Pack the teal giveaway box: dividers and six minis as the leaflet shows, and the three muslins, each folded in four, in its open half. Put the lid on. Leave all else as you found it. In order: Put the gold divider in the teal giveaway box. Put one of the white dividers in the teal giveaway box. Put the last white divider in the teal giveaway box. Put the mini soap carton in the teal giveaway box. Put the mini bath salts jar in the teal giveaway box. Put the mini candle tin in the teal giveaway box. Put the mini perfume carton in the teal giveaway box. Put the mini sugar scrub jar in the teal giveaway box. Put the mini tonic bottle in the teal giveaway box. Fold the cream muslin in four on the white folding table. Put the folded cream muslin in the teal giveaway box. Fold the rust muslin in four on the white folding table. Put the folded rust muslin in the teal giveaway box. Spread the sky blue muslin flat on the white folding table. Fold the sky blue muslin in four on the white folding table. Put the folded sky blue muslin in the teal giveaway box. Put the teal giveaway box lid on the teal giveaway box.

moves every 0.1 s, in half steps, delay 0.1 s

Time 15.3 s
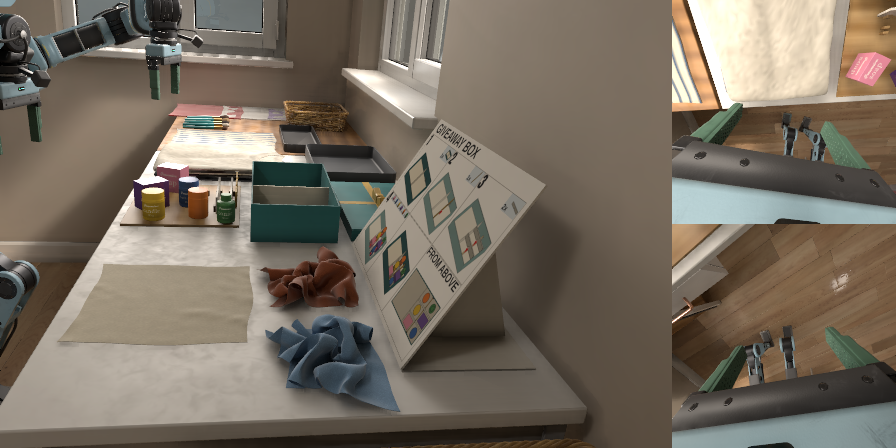C521 R344575537501600499485499401110e318534466 L392560635500600500485500401110e346521696

hold
B500499500
B502497501
B503495502
B505492502
B507490503
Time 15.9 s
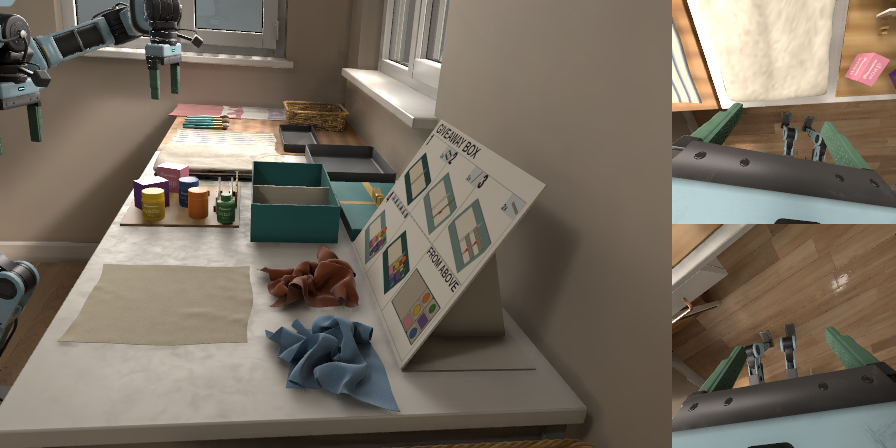C521 R345575536501600499485499401110e319534465 L392560634500600500485500401110e346521695

B508487504
B509484505
B511482505
B513480506
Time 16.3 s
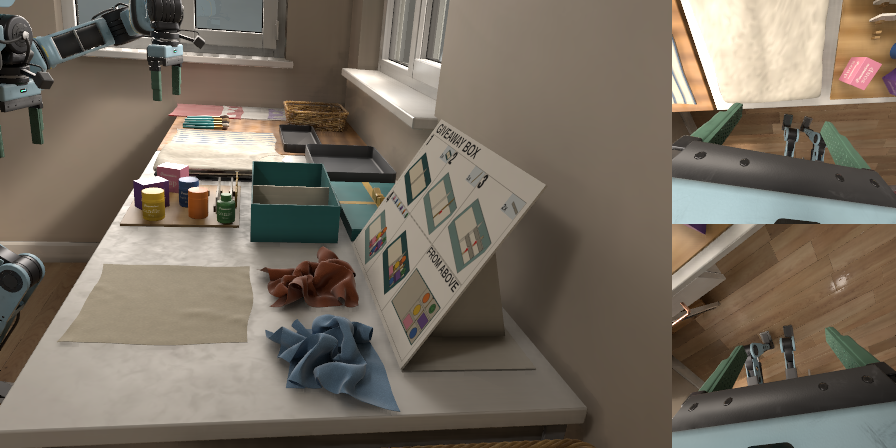C521 R348575531501600499486499401110e323534460 L394560630500600500486500401110e347521690

B514478507
B515475508
B516473508
B518471508
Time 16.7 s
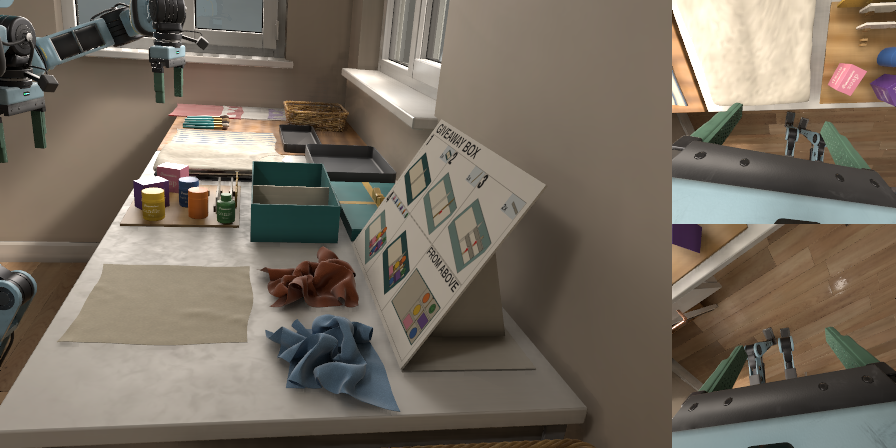C521 R353575524501600499488499401110e330534452 L397560624500600500488500401110e350521682

B519470509
B520468510
B521467511
B522465511
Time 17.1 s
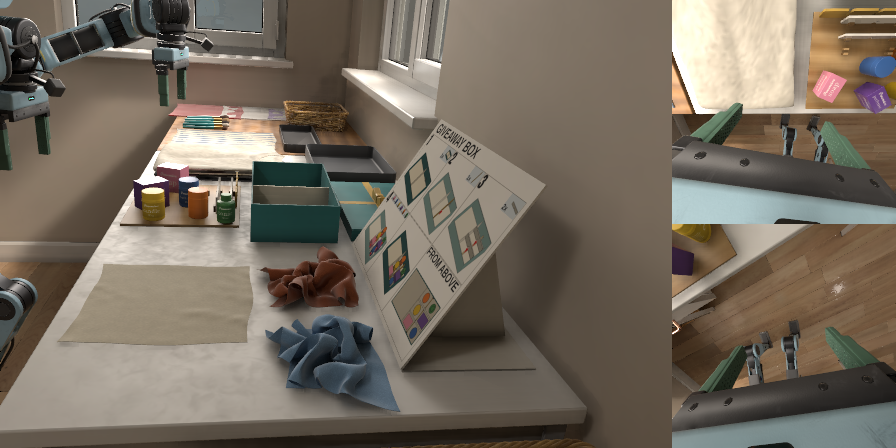C521 R362575512501600499491499400110e340534440 L403560613500600500491500400110e353521671

B523464511
B524463511
B524462511
B524461512
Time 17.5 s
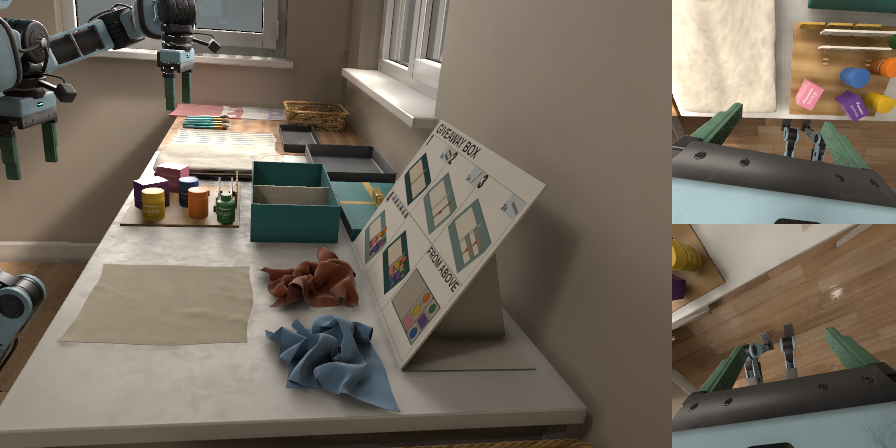C521 R372575499501600499494499400110e352534426 L410560601500600500494500400110e358521658

B525460512
B525460512
B525459512
B525459513
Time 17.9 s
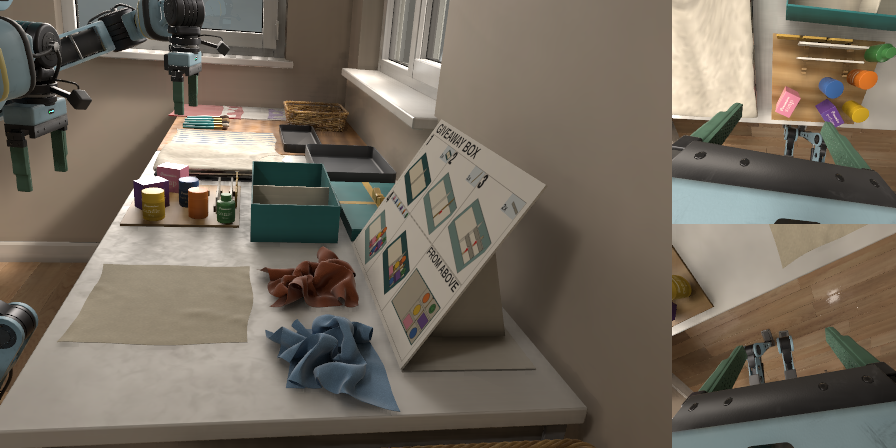C521 R383575485501600499498499400110e366534412 L417560589500600500497500400110e364521643

B526460513
B526460512
B525460512
B524461512
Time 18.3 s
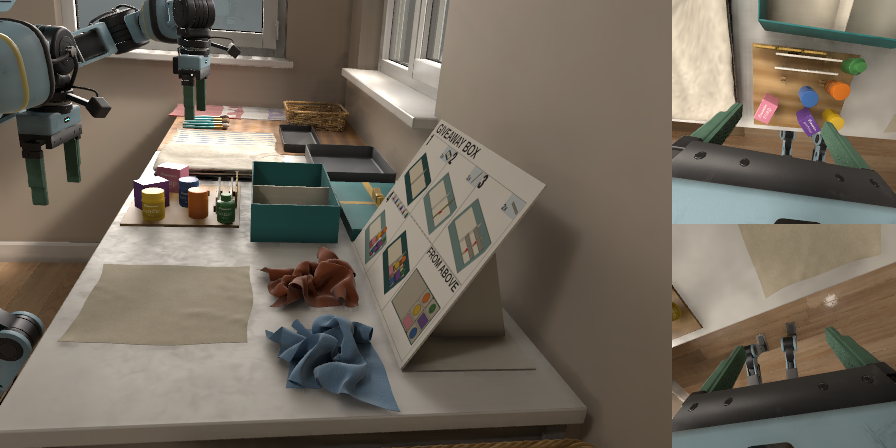C521 R393575473501600499501499400110e381534397 L424560578500600500501500400110e370521628

B524462512
B523463511
B523463511
B522464511
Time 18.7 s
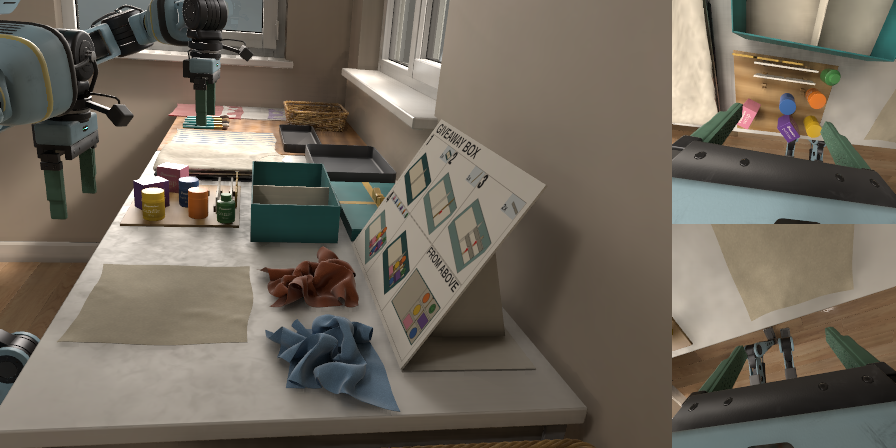C521 R406575460501600499505499400110e396534384 L433560566500600500504500400110e377521615

B521466510
B520468510
B519470509
B518471509
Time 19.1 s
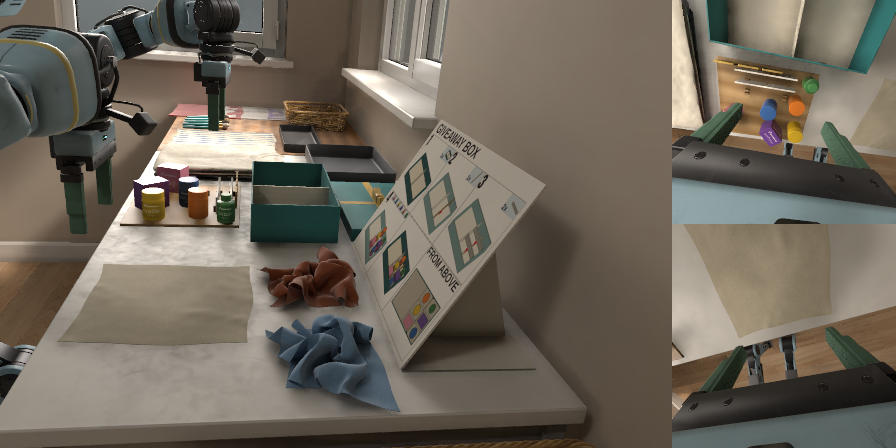C521 R418575448501600499508499400110e409534373 L442560554500600500508500400110e383521603

B517473508
B516475508
B515477507
B513479506
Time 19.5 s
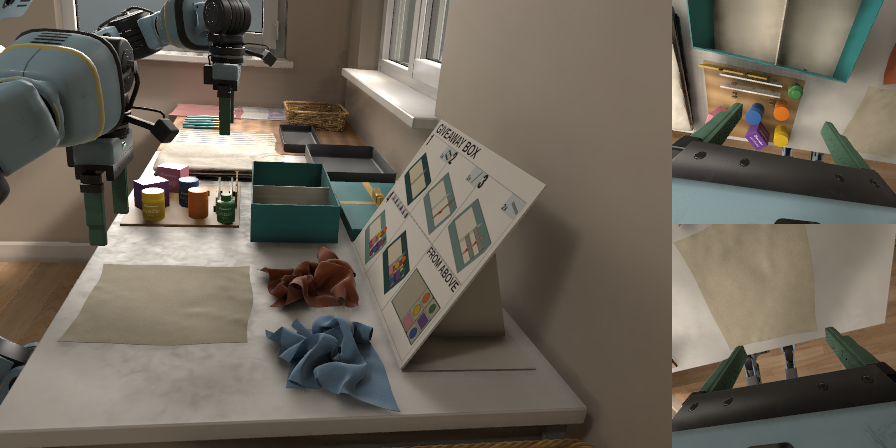C521 R427576439501600499511499401110e420534364 L448560546500600500510500401110e388521593

B511481506
B510484505
B508487504
B507489503
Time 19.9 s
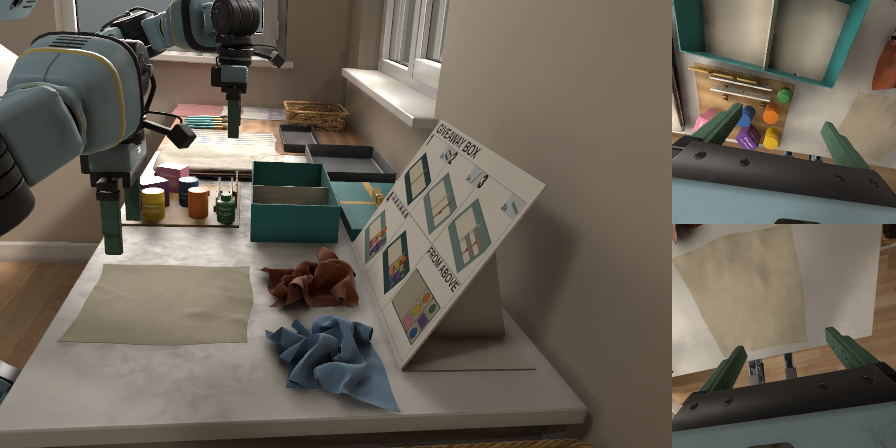C521 R434575433501600499512499401110e428534358 L453560541500600500512500401110e392521587

B505491503
B504494502
hold
hold
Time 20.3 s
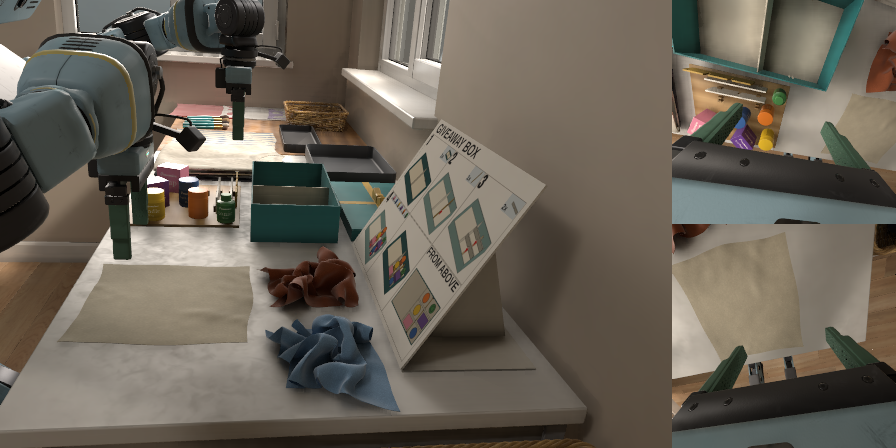C521 R437576431501600499513499401110e432534356 L455560538500600500513500401110e394521584

hold
hold
hold
hold
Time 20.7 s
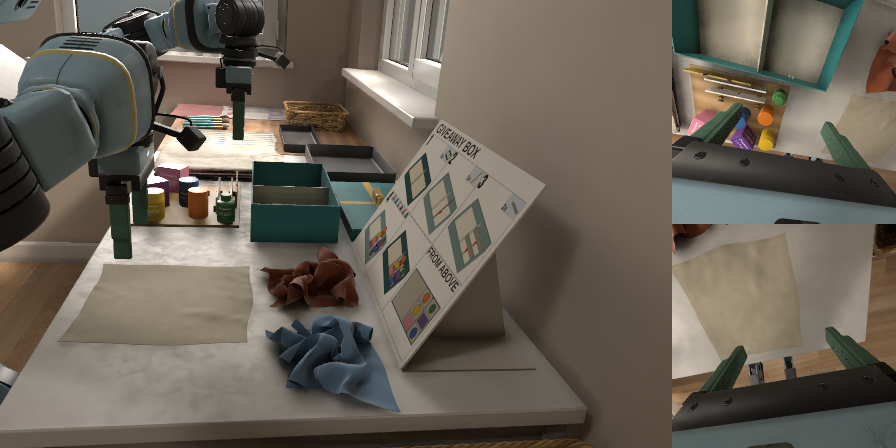C521 R437575431501600499513499401110e432534356 L455560538500600500513500401110e394521584

hold
L498502507500494500500
L498506513500488500490
L497512525500480500500
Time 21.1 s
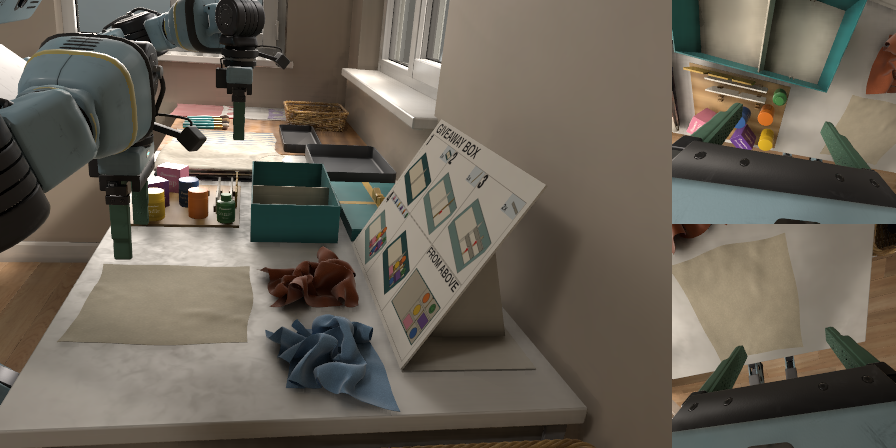C521 R437575431501600499513499401110e432534356 L455561539500600500516500401108e394521584

L495518535500472500491
L492520541500466500500
L492522544500462500492
L494522542500462500500
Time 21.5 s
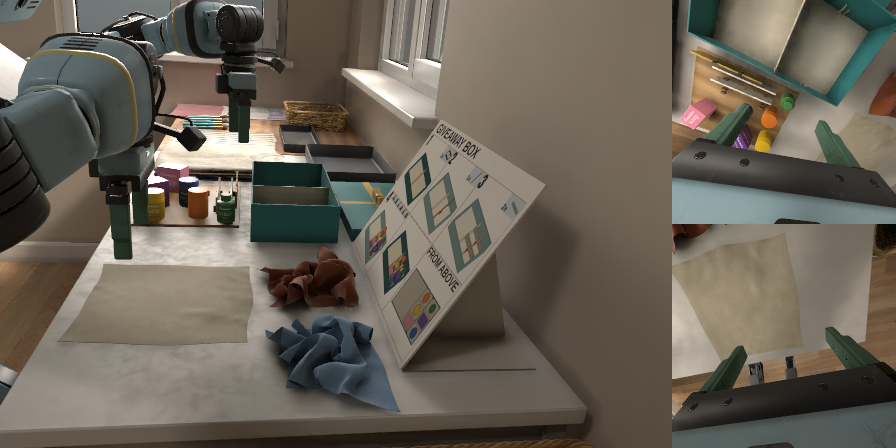C521 R437575431501600499513499401110e432534356 L454564547500600500537500407085e390524588

L494520542500464500492
L492520544500464500500e476508518
L492522544500464500492e477508517
L494520542500464500500e477510517
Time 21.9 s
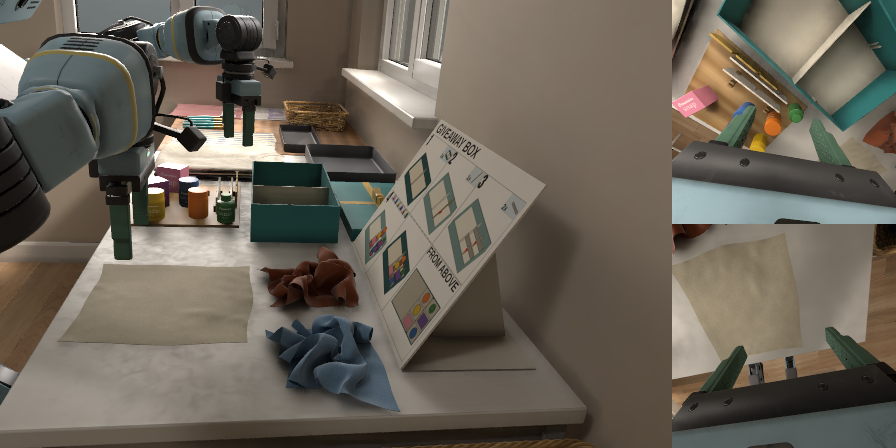C521 R437576431501600499513499401110e432534356 L452569556500600500561500421069e385527592

L495520544500462500493e478510515
L493520545500462500500
L492522544500464500492
L492522544500464500500
